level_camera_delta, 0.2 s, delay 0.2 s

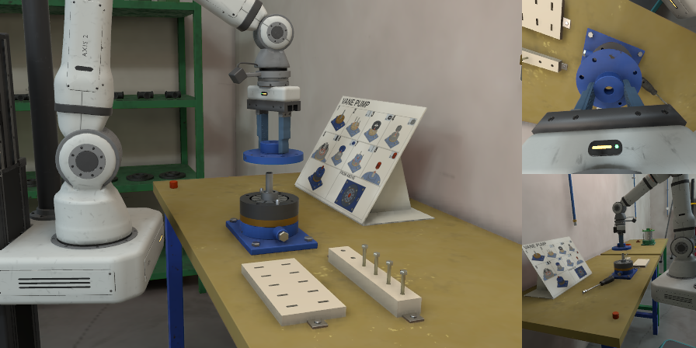R 26 171 1115, 1 100 0, -67 0 74, 50. Base. Camera 368, 0 20 98, 100 0 0

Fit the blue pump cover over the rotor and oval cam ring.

R493515502499503501490 B500500500
